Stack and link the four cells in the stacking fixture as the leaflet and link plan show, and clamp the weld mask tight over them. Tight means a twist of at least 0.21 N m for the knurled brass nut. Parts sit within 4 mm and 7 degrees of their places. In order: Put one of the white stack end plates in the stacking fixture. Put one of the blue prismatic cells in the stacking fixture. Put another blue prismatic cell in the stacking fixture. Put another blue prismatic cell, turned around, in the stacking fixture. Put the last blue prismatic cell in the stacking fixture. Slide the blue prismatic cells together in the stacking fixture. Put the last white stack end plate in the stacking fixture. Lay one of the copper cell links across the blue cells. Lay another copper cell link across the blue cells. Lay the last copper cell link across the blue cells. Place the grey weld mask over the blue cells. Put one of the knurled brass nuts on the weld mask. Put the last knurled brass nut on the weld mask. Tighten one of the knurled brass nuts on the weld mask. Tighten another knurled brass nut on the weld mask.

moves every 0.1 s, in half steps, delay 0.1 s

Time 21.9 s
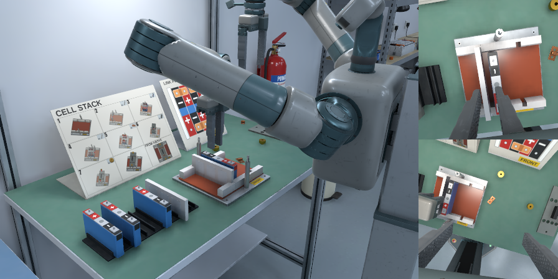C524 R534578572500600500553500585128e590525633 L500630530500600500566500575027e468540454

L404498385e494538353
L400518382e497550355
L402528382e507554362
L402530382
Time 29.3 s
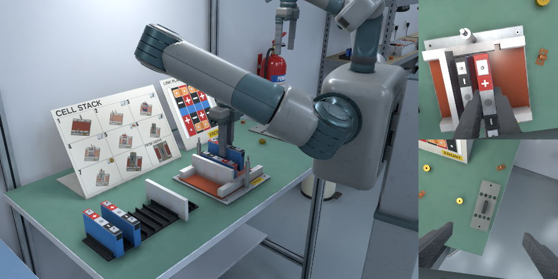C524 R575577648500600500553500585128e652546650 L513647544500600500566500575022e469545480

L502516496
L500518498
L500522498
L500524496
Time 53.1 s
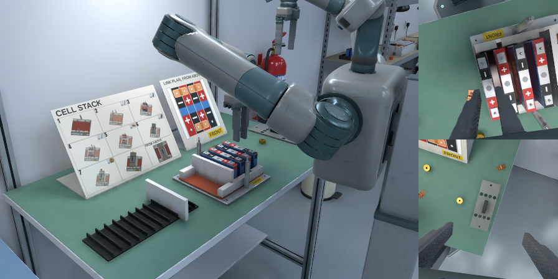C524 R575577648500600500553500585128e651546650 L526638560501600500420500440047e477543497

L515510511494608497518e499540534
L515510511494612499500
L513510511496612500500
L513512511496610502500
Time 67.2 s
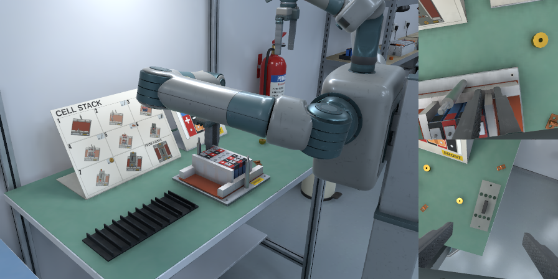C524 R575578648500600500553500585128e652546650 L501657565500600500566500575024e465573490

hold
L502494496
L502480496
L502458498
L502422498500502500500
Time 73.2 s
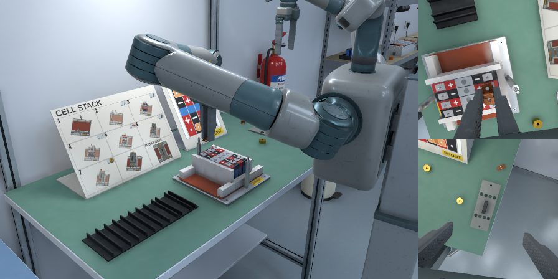C524 R575577648500600500553500585128e652546650 L496637546501600500426500567020e464551468

L498536496
hold
hold
L500498498500500500500
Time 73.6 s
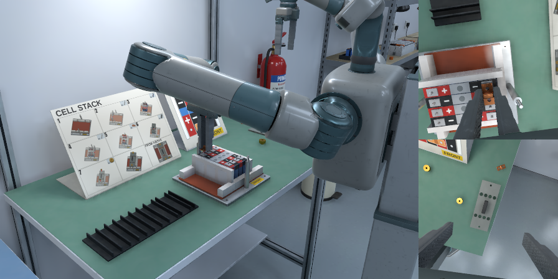C524 R575577648500600500553500585128e652546650 L495642545500600500424500565020e463554469

hold
hold
L500504498500498500500
L500508496
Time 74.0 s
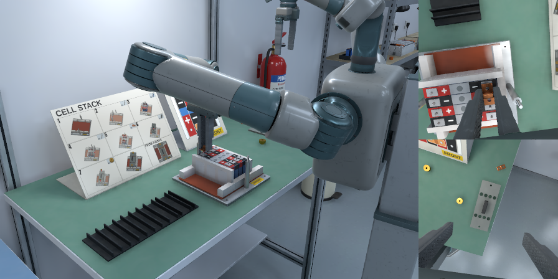C524 R575578648500600500553500585128e652546650 L495642546500600500424500565020e463554469

L500512496
L502510496
L502510498
L502508498
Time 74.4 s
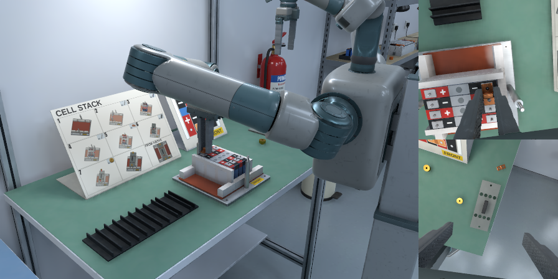C524 R575577648500600500553500585128e652546650 L495644545500600500424500565020e463555469

L500506498
L500504498
hold
hold
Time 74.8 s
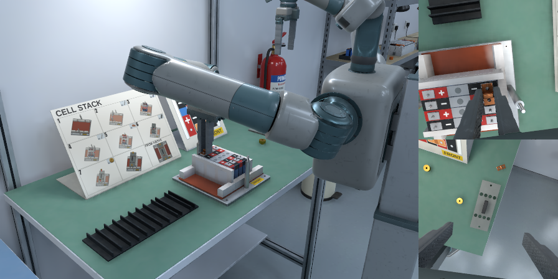C524 R575577648500600500553500585128e652546650 L495645545500600500424500565020e463556470

hold
R494500499500510500460 L500498496500500500510
R488502503500524500460 L500496496500500500508
R471508511500552500460 L500480496
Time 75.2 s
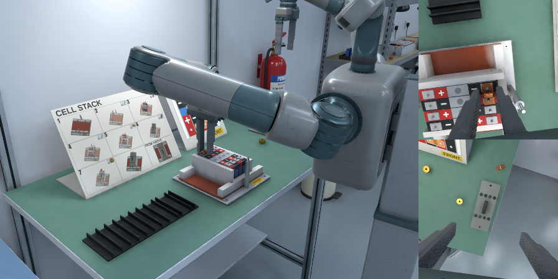C524 R574578649500600500560500580088e651546650 L495645545500600500424500565028e463556470

R456512518500578500460 L498458496
R439520525500604500460e456474496 L491420485e512454475
R431522528502620500460e448468493 L481394468
R427524529502630500500e444468493 L460400430
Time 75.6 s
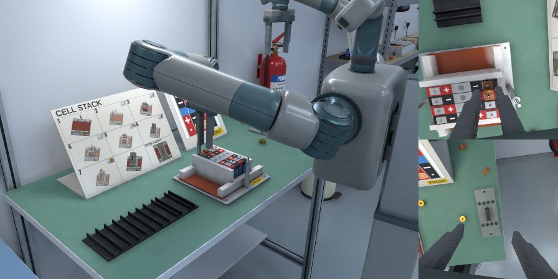C524 R563582654501600499596499528068e644542649 L493631543500600500424500564028e465549465

R425524529502634502460e438470494 L440426394
R423526531502634502483e434474494 L424470368
R423526531502634502500e430474492 L417502360
R423526533502634502500e427476489 L415522358
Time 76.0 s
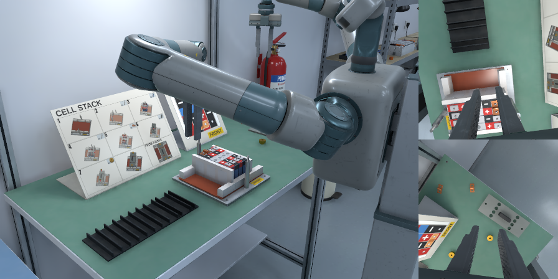C524 R551586659501600499591499458035e633537648 L481626524500600501424500565028e464549440

R425526533502634502500e425476487 L415526360
R424526535502634502500e420490493 L417528358
R425526533502634502500e416502496 L417528358
R425526533502634502500e412510496 L417530358
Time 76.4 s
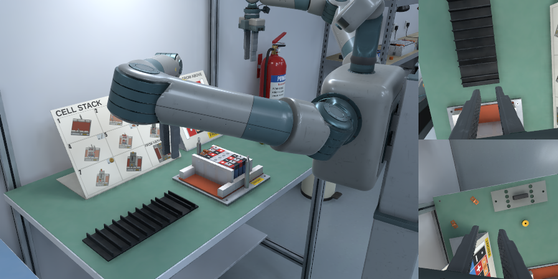C524 R536592666500600499521499402035e620535647 L464631496501600501424500565028e468558414

R425526533502634500500e410518496 L415528358
R425528533502634500500e408516492 L415528358
R425528533502634502500e406522491 L417526360
R425528533502634502500e405526487 L418526364
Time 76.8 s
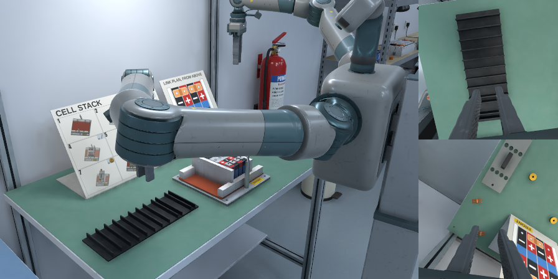C524 R523597673500600500443500418035e605537645 L449637472501600501424500565028e476568393

R424526535502634502500e401528481 L425524375
R426528535502634502500e394524474 L441518400
R426532535502632500500e390540472 L458512432
R431554532502624500500e398556476 L477506464
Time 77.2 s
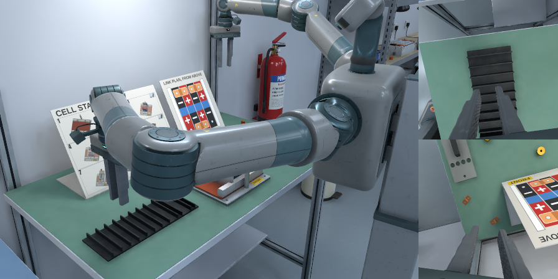C524 R511601678500600500403500475035e588542642 L439640456501600501424500565028e483574382

R439582529500612502500e409568486
R456616524502584502500
R474640516502554502500e468580515
R489656507502526500500e488586523
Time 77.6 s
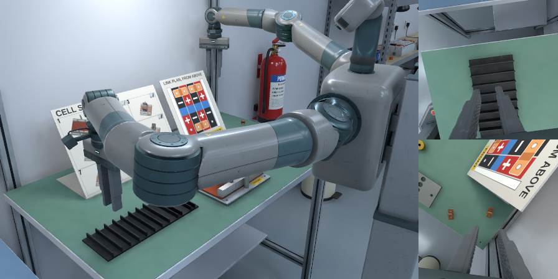C524 R501623682500600500406500533035e576554641 L438640454501600500424500565028e483574382

R498660502
R502656500
R502644500500500502500
R504612500
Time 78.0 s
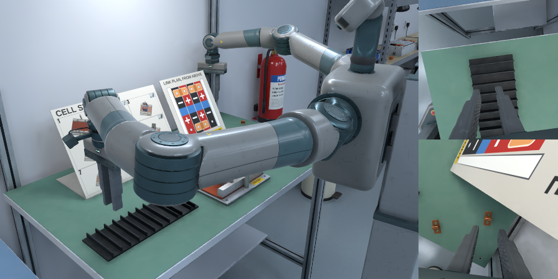C524 R501650683500600500406500535035e576568645 L438640454500600500424500565028e483574382

R504576500
R504538498
hold
R502502498
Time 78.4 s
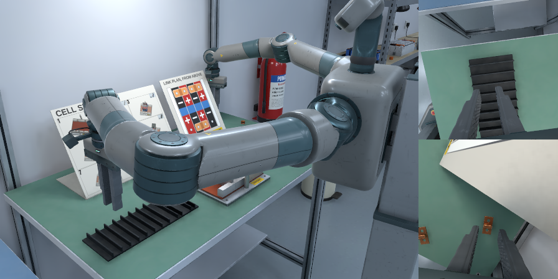C524 R501657683500600500406500535035e577573646 L438640454500600500424500565028e483574382

hold
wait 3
R504498500 L504496502
R506498503 L506496503
hold
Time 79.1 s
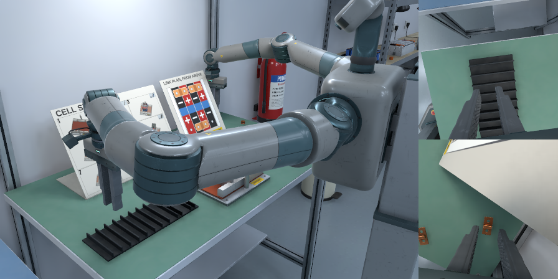C524 R501657683500600500406500535035e576573646 L438640454500600500424500565028e483574382

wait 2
L502498500
hold
R502504498
R502514496
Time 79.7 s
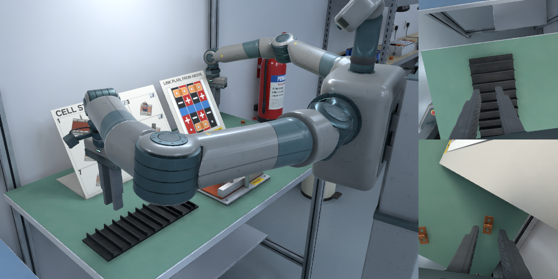C524 R501657683500600500406500535035e577573646 L438640454500600500424500565028e483574382

R502532496
R502548498
R502554498
R504546500
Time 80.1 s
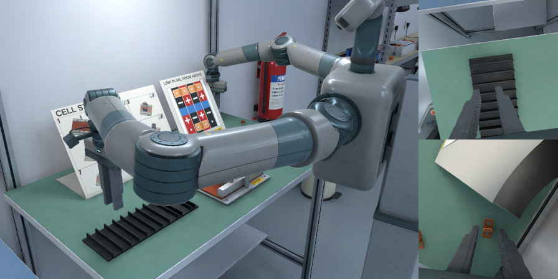C524 R501665683500600500406500535035e576577646 L438640454500600500424500565028e483574382

R502530500
hold
hold
hold
